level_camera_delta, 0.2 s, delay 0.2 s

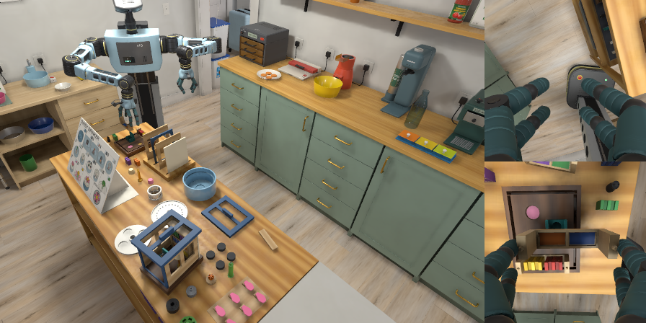R -617 946 1506, -11 99 -10, -72 -1 70, 101, tips 19 -56 131, 19 62 130, -19 66 131, -19 -66 131. L -292 821 1655, 0 100 0, -95 0 -32, 33, tips 19 25 131, 19 -25 131, -19 -26 131, -19 26 131. Base. Camera 1100, 2 63 77, 100 -4 0

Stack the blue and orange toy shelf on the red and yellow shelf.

R580524517500499499485t500504501i500495502m500500500r500500500 L500500500500500500501t500500500i500500500m500500500r500500500 B500500500
